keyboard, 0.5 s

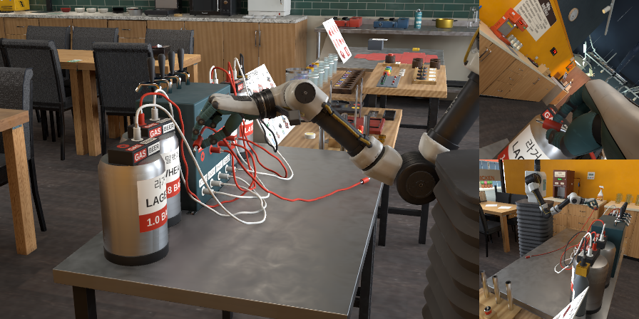R -85 342 1246, -68 73 -8, -69 -67 -28, 3, tips 17 34 124, 16 59 125, 7 45 63, -10 43 56, -22 42 51. Base. Camera 630, 0 30 95, 100 0 0

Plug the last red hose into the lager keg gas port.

> a105 r39 w9 i29 e1 l2 x3 thumb 0 1 -1 index 0 -1 0
